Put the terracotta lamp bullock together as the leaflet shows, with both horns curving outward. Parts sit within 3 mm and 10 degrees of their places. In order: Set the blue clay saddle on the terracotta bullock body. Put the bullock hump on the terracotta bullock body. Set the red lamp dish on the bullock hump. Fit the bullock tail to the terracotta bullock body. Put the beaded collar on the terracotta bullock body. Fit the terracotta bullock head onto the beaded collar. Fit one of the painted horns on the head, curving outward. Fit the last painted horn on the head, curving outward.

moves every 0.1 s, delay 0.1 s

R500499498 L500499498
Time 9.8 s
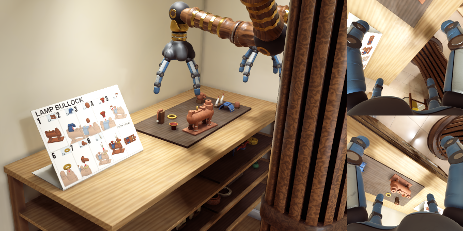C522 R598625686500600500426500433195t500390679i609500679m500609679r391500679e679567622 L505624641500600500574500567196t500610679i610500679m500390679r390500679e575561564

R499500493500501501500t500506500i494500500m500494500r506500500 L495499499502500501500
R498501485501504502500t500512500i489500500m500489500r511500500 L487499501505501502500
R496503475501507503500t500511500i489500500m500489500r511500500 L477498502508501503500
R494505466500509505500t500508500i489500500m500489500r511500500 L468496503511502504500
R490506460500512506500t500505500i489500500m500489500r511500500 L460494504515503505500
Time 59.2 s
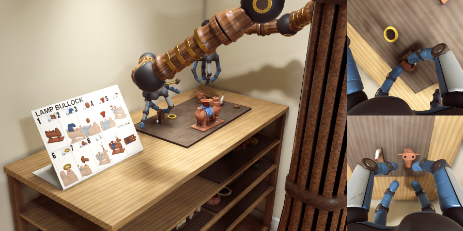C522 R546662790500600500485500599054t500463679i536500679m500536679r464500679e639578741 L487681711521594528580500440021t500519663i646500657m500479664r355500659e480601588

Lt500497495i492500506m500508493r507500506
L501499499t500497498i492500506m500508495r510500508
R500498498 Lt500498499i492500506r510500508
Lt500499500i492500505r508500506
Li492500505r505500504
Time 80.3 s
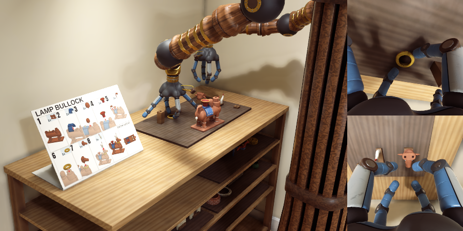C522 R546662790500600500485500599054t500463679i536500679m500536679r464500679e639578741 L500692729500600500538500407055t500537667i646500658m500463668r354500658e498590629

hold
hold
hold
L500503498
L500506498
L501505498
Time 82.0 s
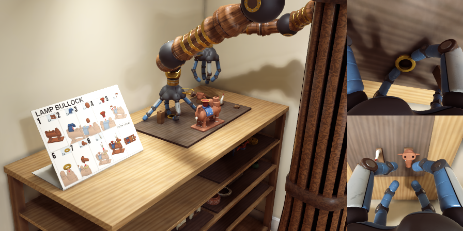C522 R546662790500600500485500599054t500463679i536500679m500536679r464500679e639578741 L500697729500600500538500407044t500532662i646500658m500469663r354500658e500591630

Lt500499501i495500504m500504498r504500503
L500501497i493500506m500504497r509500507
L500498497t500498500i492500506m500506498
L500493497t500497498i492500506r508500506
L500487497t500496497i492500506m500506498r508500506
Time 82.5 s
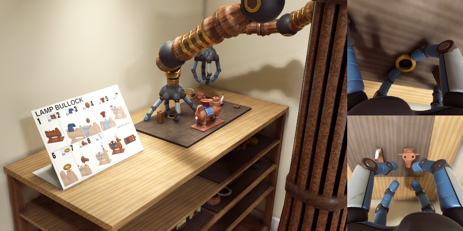C522 R546662790500600500485500599054t500463679i536500679m500536679r464500679e638578741 L500696729500600500538500407042t500532663i638500664m500471662r362500664e500591630

L502478498t500495497i492500505r508500505
L506472497i492500505r508500505e491489500
L512466496500501500500t500496498i492500505r508500505e489487499
L519463494i492500505m501507497r508500505e490489498
L527462493i491500505r509500505e492491498
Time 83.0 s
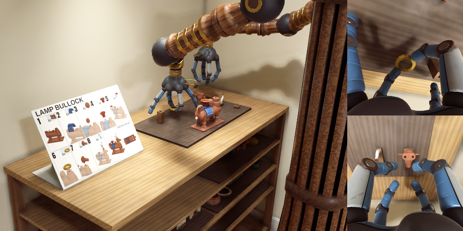C522 R546662790500600500485500599054t500463679i536500679m500536679r464500679e639578741 L504682728499600501537501407042t500531662i626500672m500470663r374500672e494588626

L534463491499501499500e495492500
L539466490499502499500e498493503
L541469491i497500501m499507497r503500501e501494505
L543472490499502500500e503495507
L545475489499502499500e506497509
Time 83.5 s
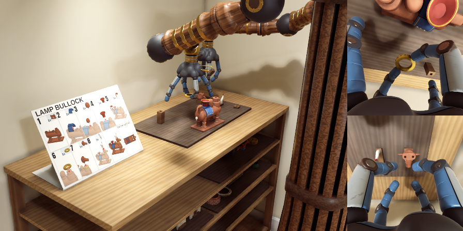C522 R546662790500600500485500599054t500463679i536500679m500536679r464500679e639578741 L523664723499600501535501406041t500531662i617500677m500470663r383500677e489584624

L546480489499502499500e508499510
L545484490e510500511
L541491490500501500500e512502512
L536497491
L526507493499501499500
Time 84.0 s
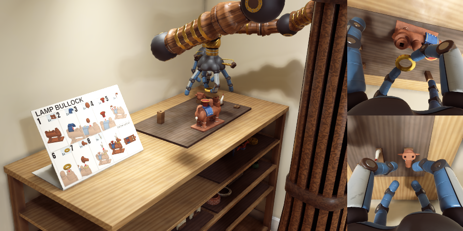C522 R546662790500600500485500599054t500463679i536500679m500536679r464500679e639578741 L547656718499600501533501405041t500531662i616500677m500471664r384500677e492583628

L516514495
L507515497
L502511498
L500506498
hold
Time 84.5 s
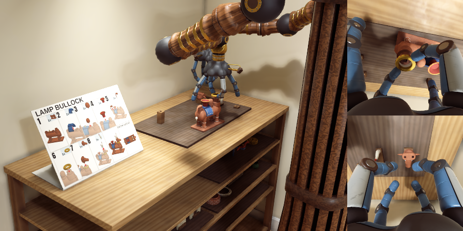C522 R546662790500600500485500599054t500463679i536500679m500536679r464500679e638578741 L553662717500600499532499405041t500531662i616500677m500471664r384500677e497587629

L500499498501500500500
hold
hold
L499500499503500502500
L499501500505500503500
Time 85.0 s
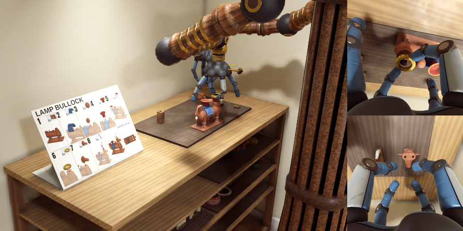C522 R546662790500600500485500599054t500463679i536500679m500536679r464500679e639578741 L553663717500600501532501405041t500531662i616500677m500471664r384500677e496588629

L500501499503500502500
L500501499501500501500
L500503499
L500505499
L500507498e501500501
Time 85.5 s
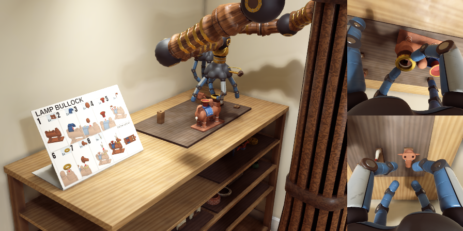C522 R546662790500600500485500599054t500463679i536500679m500536679r464500679e638578741 L553664718497600504532505405041t500531662i616500677m500471664r384500677e496589628

L500507498
L500507498
L500507498
hold
L500501499t500497499i499500500m500507496r501500500
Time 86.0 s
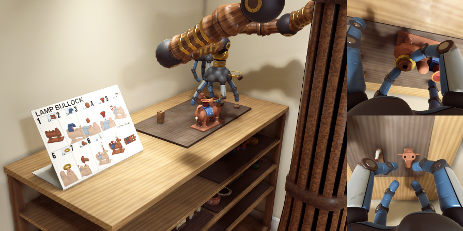C522 R546662790500600500485500599054t500463679i536500679m500536679r464500679e638578741 L553669718497600504532505405041t500531662i616500677m500471664r384500677e497590628

hold
hold
R496501496t500498500i502500500m500502500r498500500 L500499498t500498499m500505497
R491504493t500496500i504500500m500504500r496500500 Lt500499500m500502499
R487511491 L500498498t500501500m500499500
R486519491 Lt500501500m500499500
